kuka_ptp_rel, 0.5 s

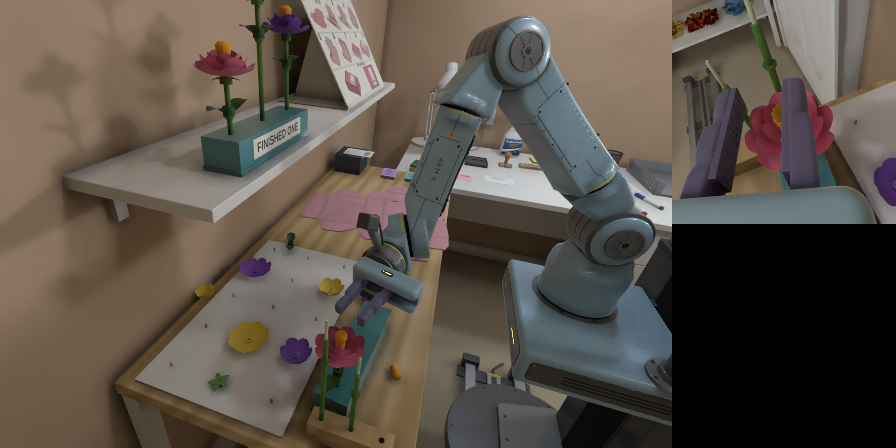R joints -12 39 22 124 114 69 -15, 480 385 187, 29 95 -14, 96 -29 1, 25. Torso joints 481. Base. Camera 390 753 535, 25 -83 -50, -95 -32 6

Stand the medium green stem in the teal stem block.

PTP_REL {A1 -6.97, A2 -7.38, A3 -1.76, A4 -2.75, A5 1.80, A6 -28.99, A7 22.84}
GRIP(18.4)
